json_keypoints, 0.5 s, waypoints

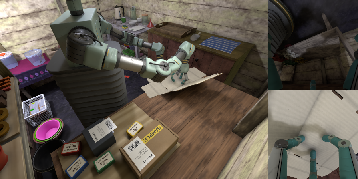R 596 -58 837, 0 1 -100, -31 95 1, 53, tips 0 -35 146, 32 19 146, -28 16 146. L 542 166 726, 3 -44 -90, 84 49 -21, 142, tips 0 109 127, 95 -55 129, -93 -54 130. Base. Camera 203 -729 1435, 6 73 -68, 99 -15 -6
{"right": {"points": [595.3, -59.2, 957.2, 607.1, -93.2, 837.0, 584.3, -23.7, 837.4], "thumb": [0.0, -34.6, 146.3], "index": [31.5, 19.2, 146.0], "middle": [-27.8, 16.3, 146.2]}, "left": {"points": [539.1, 219.2, 833.4, 610.8, 206.3, 708.3, 474.0, 126.6, 743.1], "thumb": [0.0, 108.9, 127.2], "index": [95.0, -55.2, 128.8], "middle": [-93.1, -53.7, 130.5]}, "base": [0.0, 0.0, 0.000]}

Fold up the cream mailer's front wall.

{"right": {"points": [591.8, -60.4, 942.8, 603.7, -98.0, 822.9, 579.4, -23.2, 822.8], "thumb": [0.0, -35.2, 147.1], "index": [35.6, 20.7, 149.0], "middle": [-31.3, 17.9, 146.8]}, "left": {"points": [539.4, 218.1, 833.8, 611.0, 205.2, 708.6, 474.2, 125.5, 743.6], "thumb": [0.0, 109.0, 127.1], "index": [95.6, -54.7, 129.0], "middle": [-95.1, -54.8, 128.5]}, "base": [0.0, -0.1, 0.000]}
